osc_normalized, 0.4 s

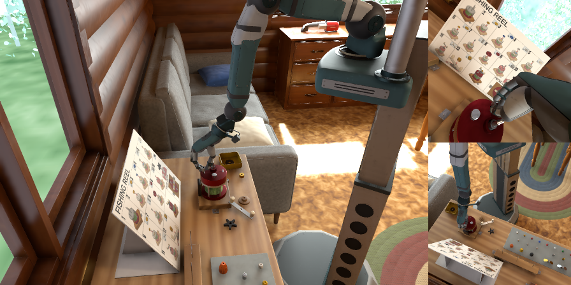R 439 365 146, -5 7 -100, 81 58 0, 8, tips 15 36 124, 21 60 125, 4 57 125. Base. Camera -72 1126 839, 44 -72 -54, -86 -51 -1

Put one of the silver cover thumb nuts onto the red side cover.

[0.001, 0.001, -0.013, 0.000, 0.000, 0.000, 1.00, 0.000, 0.000, 0.000, 0.000, 0.000, 0.000, 0.000, 0.000, 0.000, 0.000, 0.000, 0.000]
